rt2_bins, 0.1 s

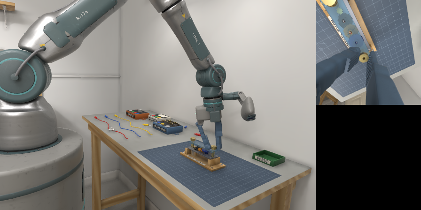R 601 -137 75, 12 -10 -99, 76 -63 16, 18. Base. Camera 35 -644 344, 52 84 -17, 85 -52 4

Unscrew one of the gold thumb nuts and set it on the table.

0 128 129 128 128 128 164 255 128 128 128
